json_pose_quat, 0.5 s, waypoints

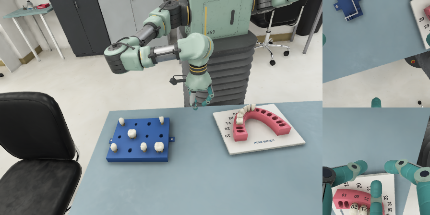R 408 -177 118, 0 -1 -100, -79 61 0, 29, tips 0 -23 146, 19 11 146, -19 11 147. L 576 324 290, 0 0 -100, 0 -100 0, 142, tips 0 82 147, 71 -41 147, -71 -41 147. Base. Camera 987 -313 628, -76 -1 -65, 9 99 -13
{"right": {"position": [0.408, -0.177, 0.118], "rotation": [0.002, 0.442, -0.897, 0.002], "gripper": 0.029, "thumb": [0.000, -0.023, 0.146], "index": [0.019, 0.011, 0.146], "middle": [-0.019, 0.011, 0.147]}, "left": {"position": [0.576, 0.324, 0.290], "rotation": [0.001, 1.000, 0.000, -0.001], "gripper": 0.142, "thumb": [0.000, 0.082, 0.147], "index": [0.071, -0.041, 0.147], "middle": [-0.071, -0.041, 0.147]}, "base": [0.000, 0.000, 0.000]}

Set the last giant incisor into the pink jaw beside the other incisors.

{"right": {"position": [0.398, -0.321, 0.103], "rotation": [0.001, 0.450, -0.893, 0.000], "thumb": [0.000, -0.024, 0.146]}, "left": {"position": [0.576, 0.323, 0.291]}}
